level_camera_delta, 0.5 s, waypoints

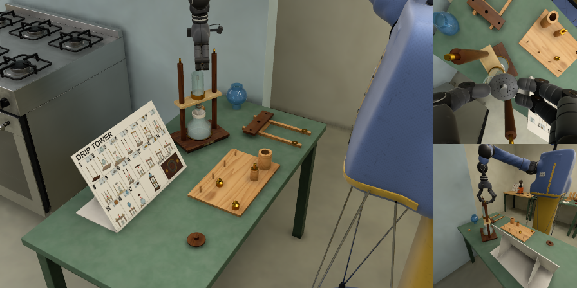R -56 780 1659, 2 100 -1, 7 -2 -100, 42, tips 0 -36 159, 15 30 160, -15 29 160. Base. Camera 1136, 0 57 82, 100 0 0

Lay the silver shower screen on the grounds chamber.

R482522523501508501486t500505499i500496498m500496499 B500500500
